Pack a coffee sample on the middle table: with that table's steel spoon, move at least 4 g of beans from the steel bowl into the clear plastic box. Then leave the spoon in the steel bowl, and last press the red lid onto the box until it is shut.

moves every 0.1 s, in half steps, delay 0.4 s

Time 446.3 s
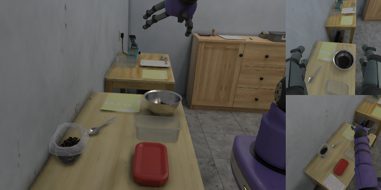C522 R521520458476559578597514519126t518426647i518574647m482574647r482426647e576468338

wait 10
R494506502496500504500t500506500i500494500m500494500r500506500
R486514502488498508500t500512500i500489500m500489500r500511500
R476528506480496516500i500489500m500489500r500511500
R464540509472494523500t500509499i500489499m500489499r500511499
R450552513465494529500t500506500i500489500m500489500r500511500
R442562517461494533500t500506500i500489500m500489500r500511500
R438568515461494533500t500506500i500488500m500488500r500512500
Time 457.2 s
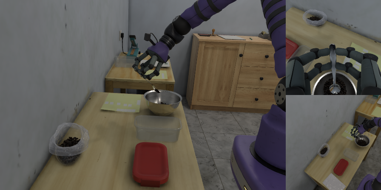C522 R499568469438571467453500588009t518487630i518511631m482511630r482489630e591480443

R504540502
R502538502502500494500
R504534502506500488500
R508528504510500482500
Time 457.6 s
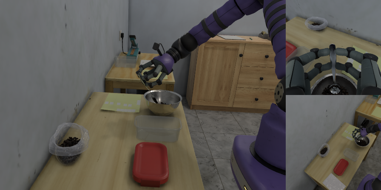C522 R502576470426555461453500588009t518487630i518511631m482511630r482489630e601492454

R512524504510500478500
R514520506512500476500
R516516508512500476500
R518512508512500476500
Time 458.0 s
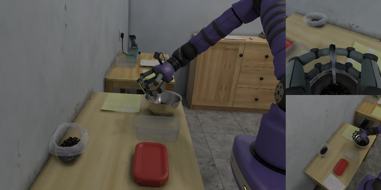C522 R503584471427557461453500588009t518487631i518511631m482511630r482489630e601496457

R516510508512500476500
R510508506512500476500
R506506504512500476500
R502506500512500476500
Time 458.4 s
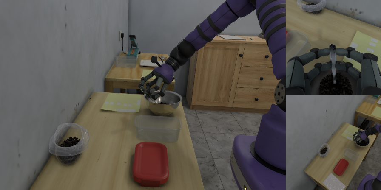C522 R506589472438571467453500588009t518487630i518511631m482511630r482489630e593490453

R502506500512500476500
R500506500512500476500
R500506500512500476500
R500506500512500476500
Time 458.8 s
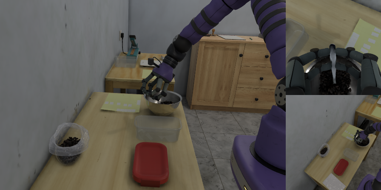C522 R509592474452584475453500588009t518487630i518511630m482511630r482489631e585484447

R498504500512500476500
R496500498512500474500
R494498496512500474500
R492496494514500474500
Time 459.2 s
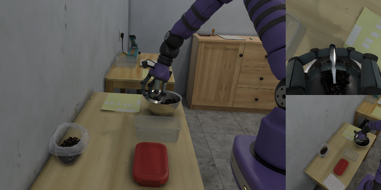C522 R510594474468593483453500588009t518487630i518511630m482511630r482489631e574481441

R488496494514500474500
R482492492512500474500
R480488490510500478500
R484488492508500486500
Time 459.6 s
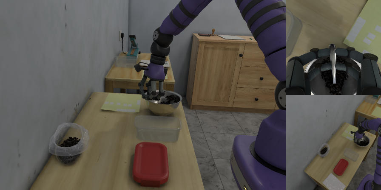C522 R509594474486599492453500588009t518487630i518511630m482511630r482489631e563479434

R490492494506500492500
R496496498502500496500
R498498498500500498500
hold
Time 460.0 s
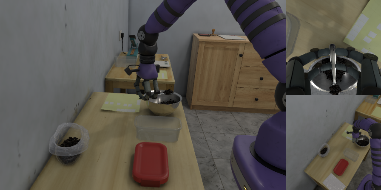C522 R507593473504600502453500588009t518487630i518511630m482511630r482489631e552480426

hold
hold
hold
R500500494
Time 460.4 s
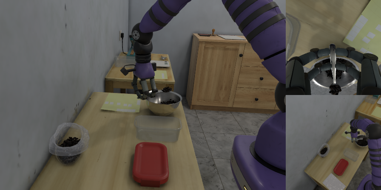C522 R505591472508600504453500588009t518487630i518511630m482511630r482489631e550480424

R496500486
R493500472
R489500460
R487498448
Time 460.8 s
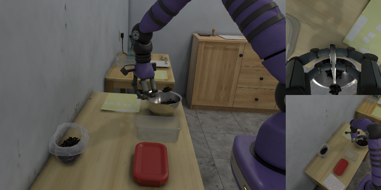C522 R505592472508600504453500588009t518487630i518511630m482511630r482489631e550480424

R483498440
R481500434
R481500430
R481498430
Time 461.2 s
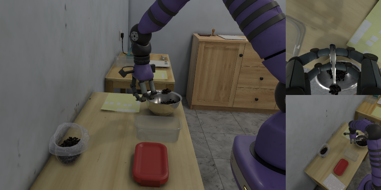C522 R504592466508600504453500588009t518487630i518511630m482511630r482489631e549478421

R479498430e496490474
R479500430
R481500430
R481500430
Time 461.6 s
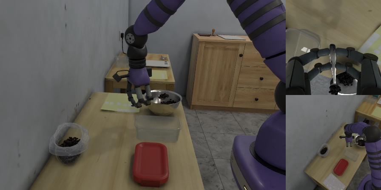C522 R500592452508600504453500588009t518487630i518511630m482511630r482489631e548475414

R481498434498500500500
R483498442496500504500
R487498450494500510500
R493496462492500516500
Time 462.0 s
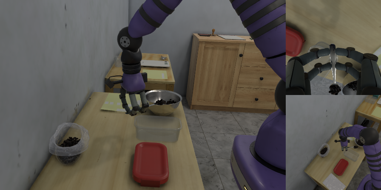C522 R496592436508600504453500588009t518487630i518511630m482511630r482489631e547473407

R496496476490500520500
R500496490486500526500
R506494498483500530500
R510490504483500532500
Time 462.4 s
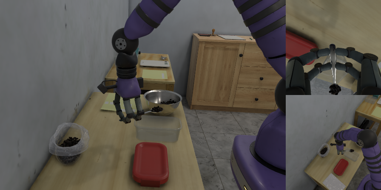C522 R492592423504600502453500588009t518487630i518511630m482511630r482489631e547472402

R510490506483500534500t500508495r500512493
R512488508483500534500
R514486506481500532500
R514484506481500532500
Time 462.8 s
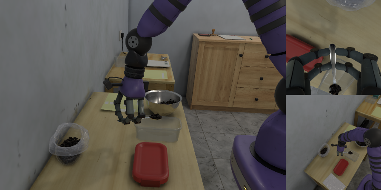C522 R492591419486599492453500588009t518487630i518511630m482511630r482489631e555468406

R514482508483500532500
R516478510483500534500
R516478510483500534500
R518476510483500534500
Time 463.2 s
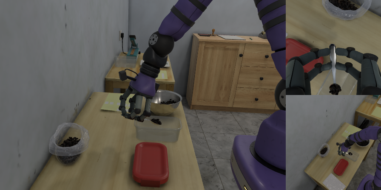C522 R494588420460589478453501588009t518487630i518512631m482511630r482489631e573469423

R516476508483500532500
R514478508486500526500
R512482508490500520500
R508488504492500516500
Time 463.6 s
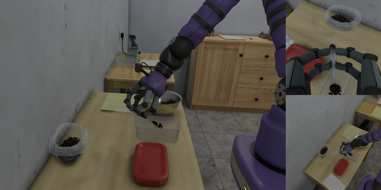C522 R496583421442575469453500589009t518487630i518512631m482511630r482489631e590476438

R506494502494500510500
R502498500
R500498500
hold
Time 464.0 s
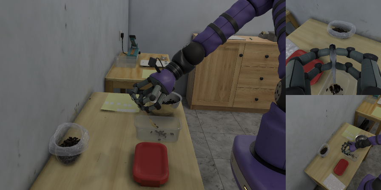C522 R499578423428559462454500589009t518487630i518512631m482511630r482489631e609489451

hold
hold
hold
hold
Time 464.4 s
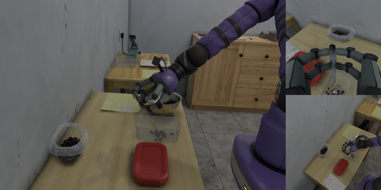C522 R499577423426555461454500589009t518487630i518512631m482511630r482489631e612493453

hold
R502486500502494500500
R502468500502488498500e489460470
R506446510504480496500
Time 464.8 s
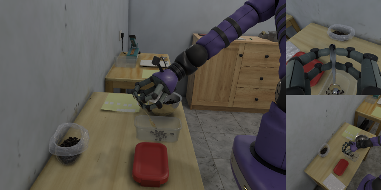C522 R499577423426555461454500589009t518487630i518512631m482511630r482489631e612493453

R512430526504470494500
R519434546504464494500
R525448566502464496500
R528468583500464498500
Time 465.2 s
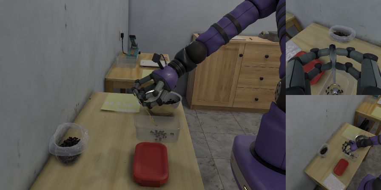C522 R500574423428555458450500586009t518487630i518512631m482511630r482489631e611489450

R532488589498464500500
R534510591496464502500
R534528585496466502500
R529548569494470502500
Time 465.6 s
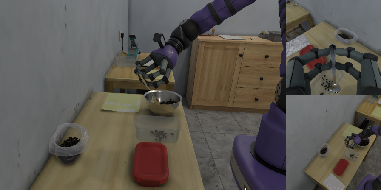C522 R504560433442559444430500572009t518487630i518512631m482511630r482489631e606479442

R523564548492474504500
R515570528494482504500e487576546
R508568512494492504500
R504556502498496502500
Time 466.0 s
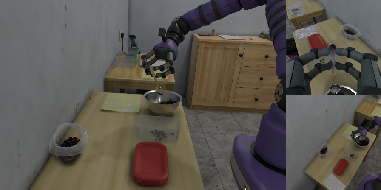C522 R512562454461558428412500548009t518487630i518512631m482511630r482489631e599496457

R500546502
R500538502508500496500
R502534504514502494500
R504526506520500492500
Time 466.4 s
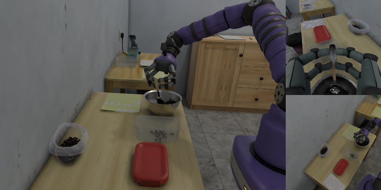C522 R516577459468552421407500538009t518487630i518512631m482511630r482489631e597510465

R506522510522500490500
R506518516524500490500
R508514518524500490500
R508512516524500488500
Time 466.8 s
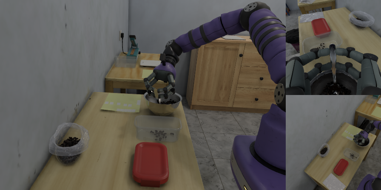C522 R516585460469558424407500538009t518487630i518512631m482511630r482489631e596510465

R506510514524500488500
R504508510524500490500
R504506506524500490500
R502506502524500490500
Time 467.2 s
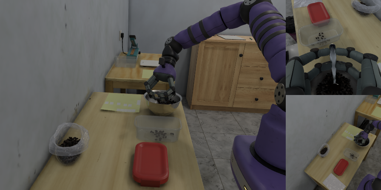C522 R517589463474572436407500538009t518487630i518512631m482511630r482489631e594504462

R500506502524500490500
R500506500524500490500
R500506500524500488500
R500504500524500488500e479470472
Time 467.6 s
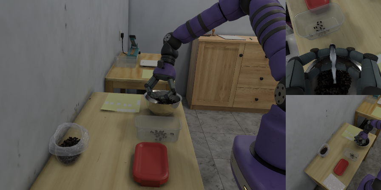C522 R518592466481586452407500537009t518487630i518512631m482511630r482489631e589494456

R498504498524500490500
R498502496526500490500
R498498494526500488500
R498496490526500488500
